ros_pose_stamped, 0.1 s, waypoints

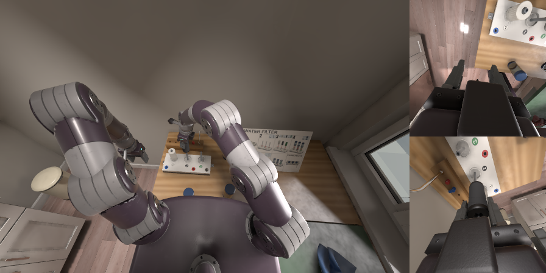R 460 151 262, 5 17 -98, -97 25 -1, 44. L 330 360 282, 1 1 -100, 0 -100 -1, 60. Base. Camera 16 8 938, 59 4 -81, 7 -100 0
right_pose: {position: {x: 0.4598, y: 0.1514, z: 0.2617}, orientation: {x: -0.611, y: 0.787, z: 0.052, w: 0.071}}
right_gripper: {position: 0.0438}
left_pose: {position: {x: 0.3304, y: 0.3598, z: 0.2816}, orientation: {x: -1.000, y: 0.001, z: -0.005, w: 0.003}}
left_gripper: {position: 0.0598}
base: {forward: 0.0000, left: 0.0000, turn_left: 0.000}

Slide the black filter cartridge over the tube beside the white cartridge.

right_pose: {position: {x: 0.4616, y: 0.1555, z: 0.2537}, orientation: {x: -0.606, y: 0.790, z: 0.054, w: 0.072}}
right_gripper: {position: 0.0336}
left_pose: {position: {x: 0.3302, y: 0.3588, z: 0.2819}, orientation: {x: -1.000, y: -0.004, z: -0.003, w: 0.002}}
base: {forward: -0.0005, left: 0.0000, turn_left: 0.000}
